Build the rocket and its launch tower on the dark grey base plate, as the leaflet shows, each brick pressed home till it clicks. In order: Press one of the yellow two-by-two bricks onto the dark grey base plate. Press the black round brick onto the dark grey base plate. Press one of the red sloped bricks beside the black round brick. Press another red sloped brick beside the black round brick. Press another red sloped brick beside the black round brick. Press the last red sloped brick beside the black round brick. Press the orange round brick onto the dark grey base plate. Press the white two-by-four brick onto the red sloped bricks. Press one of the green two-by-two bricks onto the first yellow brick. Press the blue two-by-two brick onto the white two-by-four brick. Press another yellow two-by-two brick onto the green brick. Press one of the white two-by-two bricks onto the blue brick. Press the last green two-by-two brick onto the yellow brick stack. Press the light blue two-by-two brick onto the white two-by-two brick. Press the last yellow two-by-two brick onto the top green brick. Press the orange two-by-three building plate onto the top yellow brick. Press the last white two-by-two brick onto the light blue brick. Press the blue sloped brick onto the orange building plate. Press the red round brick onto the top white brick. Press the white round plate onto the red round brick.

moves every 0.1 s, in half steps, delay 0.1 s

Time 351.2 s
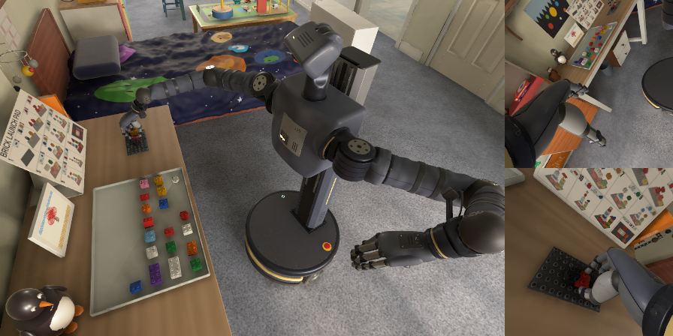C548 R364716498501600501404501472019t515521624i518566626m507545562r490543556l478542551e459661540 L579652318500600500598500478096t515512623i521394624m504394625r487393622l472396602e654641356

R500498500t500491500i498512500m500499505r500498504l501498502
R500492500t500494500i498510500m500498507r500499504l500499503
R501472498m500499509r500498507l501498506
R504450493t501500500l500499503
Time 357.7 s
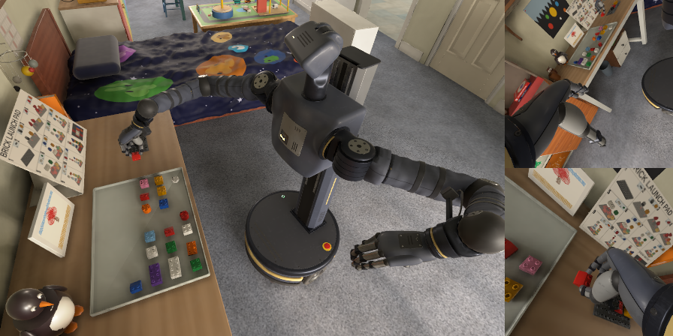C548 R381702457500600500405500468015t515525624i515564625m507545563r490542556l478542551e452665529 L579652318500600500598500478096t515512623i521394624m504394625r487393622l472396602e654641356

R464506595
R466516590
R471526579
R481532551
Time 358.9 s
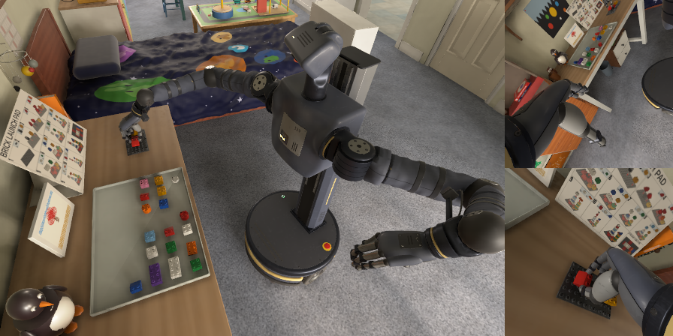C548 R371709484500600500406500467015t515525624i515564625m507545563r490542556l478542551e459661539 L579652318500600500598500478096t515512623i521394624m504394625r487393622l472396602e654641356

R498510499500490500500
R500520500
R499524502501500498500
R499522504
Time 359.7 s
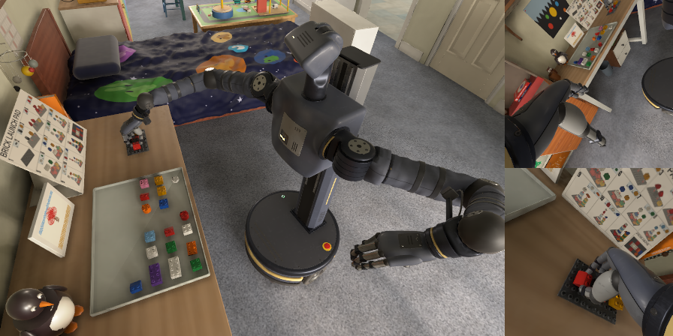C548 R370715484501600500408501462015t515525624i515564625m507545563r490542556l478542551e458663538 L579652318500600500598500478096t515512623i521394624m504394625r487393622l472396602e654641356

R500520500
R500524500
R500524500
hold
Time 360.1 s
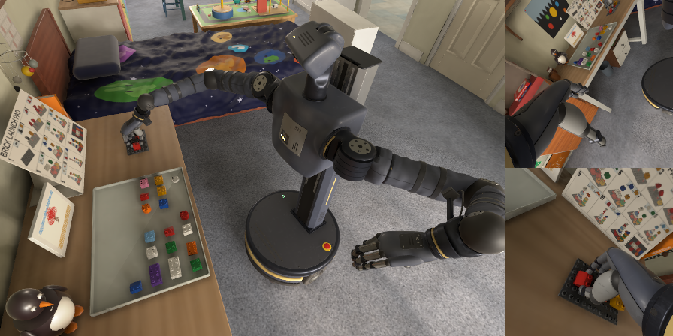C548 R370716484500600500408500462015t515524624i515564625m507545563r490542556l478542551e458663538 L580652318499600500598501478096t515512623i521394624m504394625r487393622l472396602e654641356

hold
R500512500t503527491i505474489r500501500
R500506500t501510498i502491498r500501500
R500504500t500499500i500501500r500499500
R500502500t500498500i500502500r500499500
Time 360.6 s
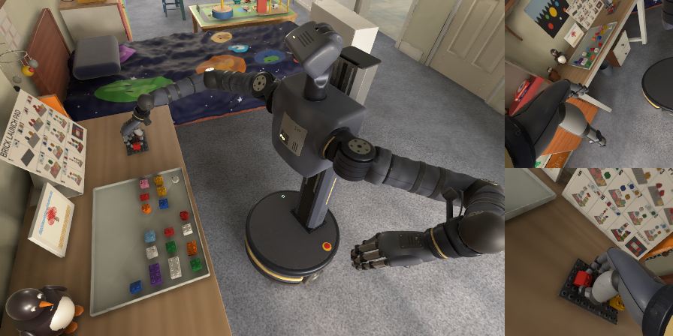C548 R370716484501600500408501462016t515523624i515565625m507545563r490543556l478542551e458663538 L579652318500600500598500478096t515512623i521394624m504394625r487393622l472396602e654641356

Rt500497500i500503500
Rt500497500i500503500
R500500500t500491500i500512500m500499505r500500503l500498504
R502492501t500494500i500510500m500498507r500499504l500499503
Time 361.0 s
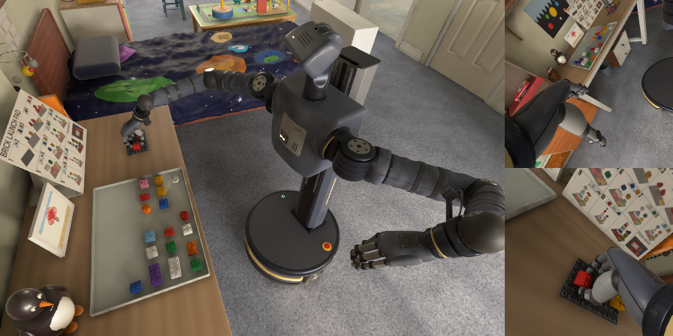C548 R370717484501600500408501462022t515520624i515569626m507545563r490542556l478542551e458663538 L579652318500600500598500478096t515512623i521394624m504394625r487393622l472396602e654641356

R503470499m500498507r500499507l501498506
R504446493m499500506l500500503
R522436473m499501504r500499504l500500503
R542438449500498500500t500501500m500501503r500500502l500500502e498478506
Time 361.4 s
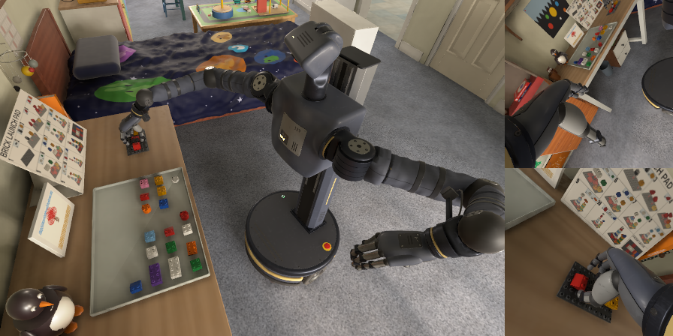C548 R371709483501600500408501462031t515515624i515578626m506543572r490541563l478540556e458661539 L579652318500600500598500478096t515512623i521394624m504394625r487393622l472396602e654641356

R558456429r500500502e497486501
R565474419m500500501
R568490415l500500501
R568496415500498500500
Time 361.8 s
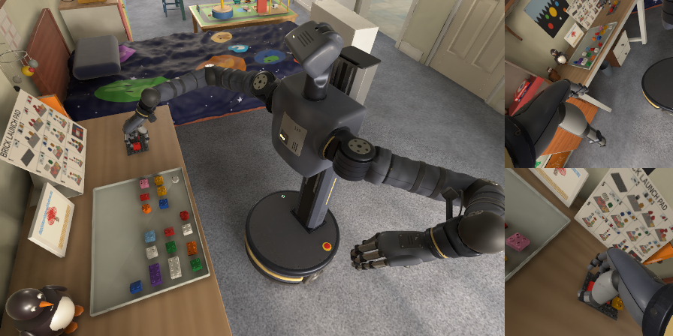C548 R384700467500600500408500461030t515515624i515578626m506543574r490540566l478540558e458659539 L579652318500600500598500478096t515512623i521394624m504394625r487393622l472396602e654641356

R569496413
R569494413l501499501
R569494413500498500500
R569496413
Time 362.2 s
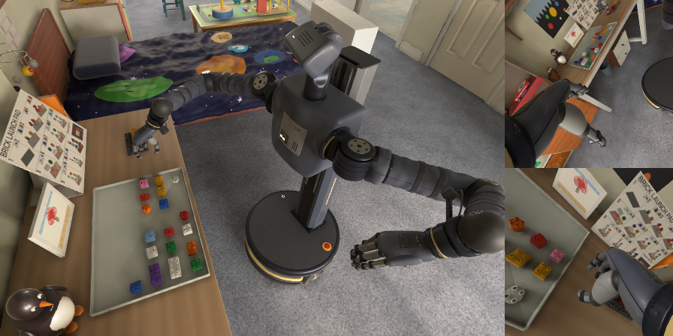C548 R399699449500600500408500460030t515515624i515578626m506543574r490540566l479539559e455664533 L579652318500600500598500478096t515512623i521394624m504394625r487393622l472396602e654641356

R569496413e471524442
R567494415
R566494417500498500500
R562496422
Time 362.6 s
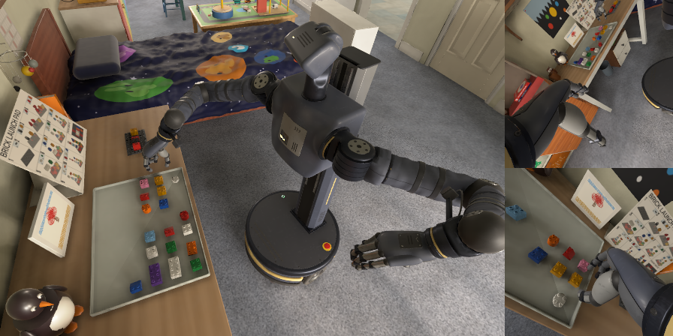C548 R414698430499600501409500460030t515515624i515578626m506543574r490540566l479539560e449669520 L579652318500600500598500478096t515512623i521394624m504394625r487393622l472396602e654641355

R548498440
R532498460
R517498480
R506500494
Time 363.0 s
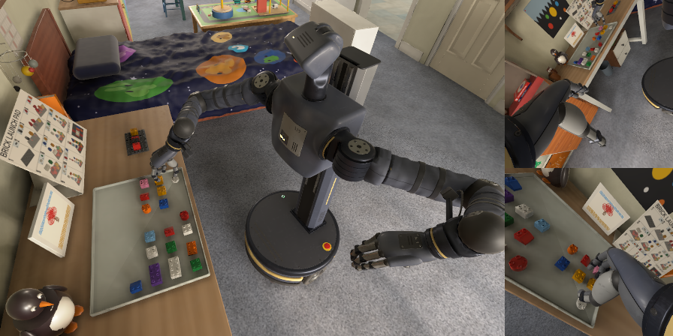C548 R424697419499600500409500459030t515515624i515578626m506543574r490540566l479539560e445674507 L579652318500600500598500478096t515512623i521394624m504394625r487393622l472396602e654641355

hold
hold
B504500498
B517500494
B533500489
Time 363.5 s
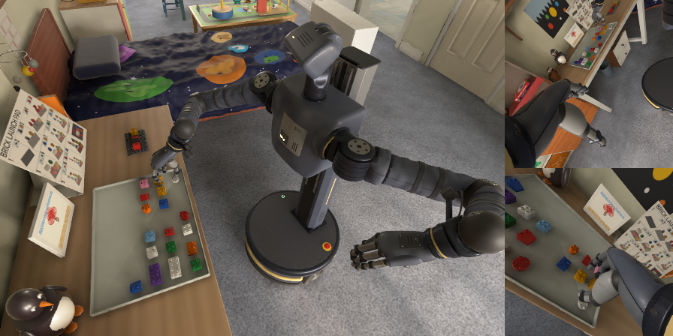C548 R424697419499600500409500459030t515515624i515578626m506543574r490540566l479539560e445674506 L579652318500600500598500478096t515512623i521394624m504394625r487393622l472396602e653641355

B544499484
B547499482
B543499485
B530500491
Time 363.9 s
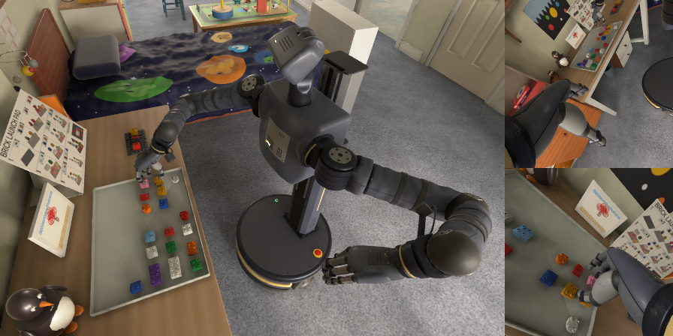C548 R407698416500600501407500463030t515515624i515578626m506543574r490540566l479539560e433674503 L558652308500600500596500474096t515512623i521394624m504394625r487393622l472396602e634641342

B513500496
hold
hold
hold
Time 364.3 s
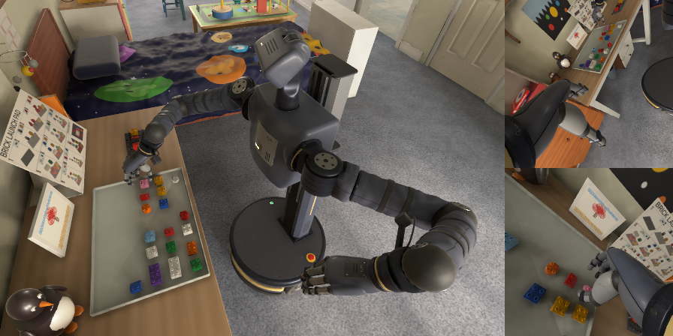C548 R400698415500600501406500465030t515515624i515578626m506543574r490540566l479539560e427674501 L549652305500600500596500472096t515512623i521394624m504394625r487393622l472396602e626641337

hold
R513504479
R532504456
R548504432
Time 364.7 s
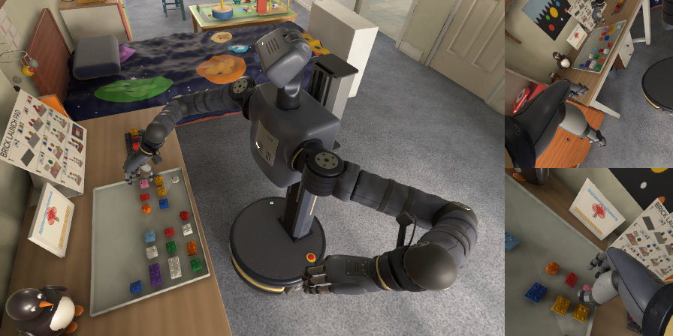C548 R401698413500600501406500465030t515515624i515578626m506543574r490540566l479539560e427675499 L549652305500600500596500472096t515512623i521394624m504394625r487393622l472396602e626641337

R555508419
R559508412500498500500
R561508411e498512404
R563508412500498500500e505510405
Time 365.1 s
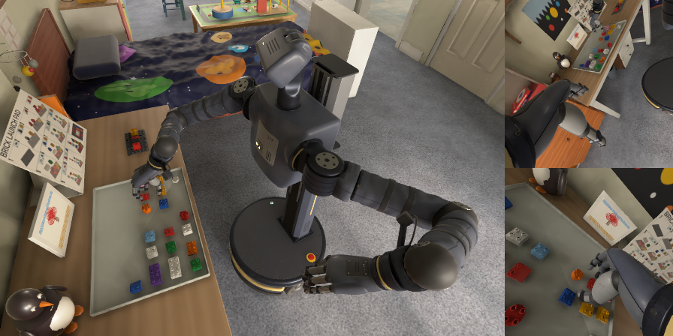C548 R413699397500600500407500464030t515515624i515578626m506543574r490540566l479539560e426679481 L549652305500600500596500472096t515512623i521394624m504394625r487393622l472396602e626641337

R561512413501498498500e510508406
R556522420
R548532432498498499500
R531538458
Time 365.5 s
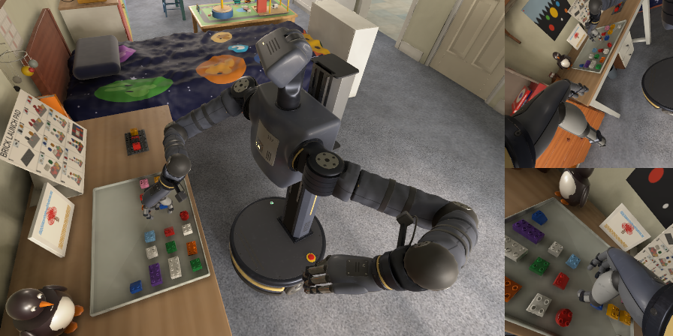C548 R426702378500600501407501463030t515515624i515578626m506543574r490540566l479539560e428681461 L549652305500600500596500472096t515512623i521394624m504394625r487393622l472396602e626641337

R512538483
R503524497
hold
hold
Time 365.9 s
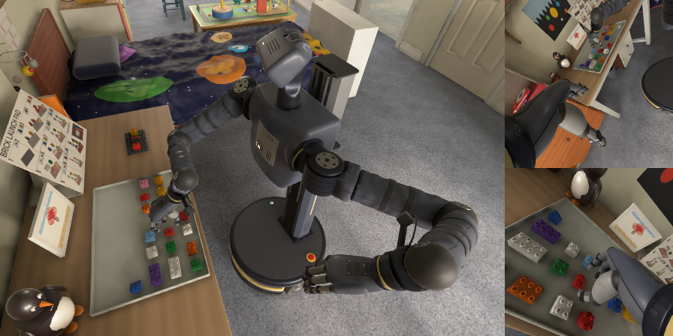C548 R430709373500600500407500463030t515515624i515578626m506543574r490540566l479539560e431685456 L549652305500600500596500472096t515512623i521394624m504394625r487393622l472396602e626641337

R500500500
R499502502t500504500i500496500
R499514504t500505500i500495500
R499526504500498500500i500495500
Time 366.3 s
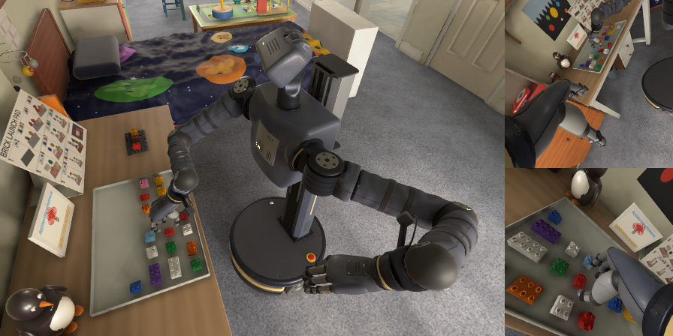C548 R430710373500600500407500463028t515517624i515576626m506543574r490540566l479539560e431685457 L549652305500600500596500472096t515512623i521394624m504394625r487393622l472396602e626641337

R499528504t500504500i500495500
R499524502t500503500i500495500
R500516500t500503500i500495500
R500510500t500504500i500494500
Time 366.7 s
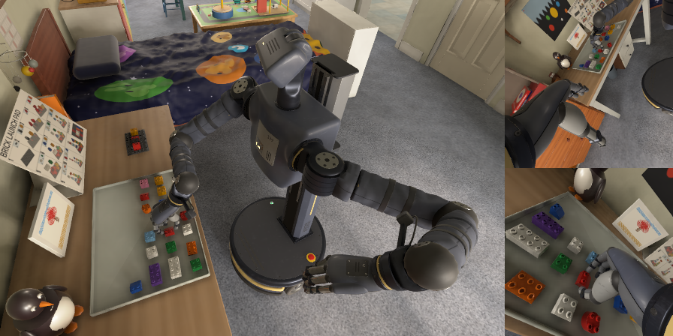C548 R430716373500600500408500462020t515522624i515570626m506543574r490540566l479539560e432687459 L549652305500600500596500472096t515512623i521394624m504394625r487393622l472396602e626641337

Rt500504500i500494500
Rt500504500i500499500
Rt501511497i502487496m500500499r500500499l500500499
Rt502525492i504474490m500500497r500500497l500500497
Rt504535486i506464483l501500497
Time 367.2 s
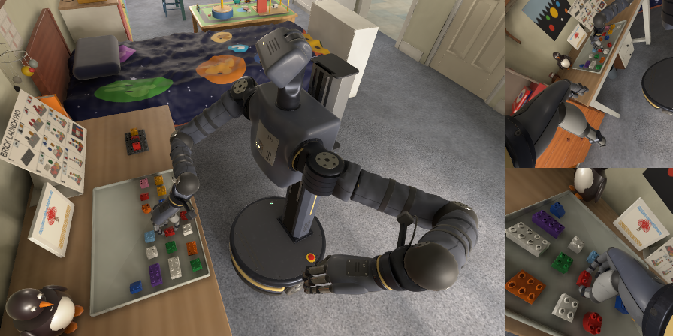C548 R430716373500600500408500462016t515525624i516567626m506543574r490540566l479539559e433688459 L549652305500600500596500472096t515512623i521394624m504394625r487393622l472396602e626641337

Ri506466484m500500497r500500497
R500496500t504535486i506465484m500500497r500500497l501501497
R499474502m500500497
R496450505500498500500m500500497r500500497l500500498e485474495
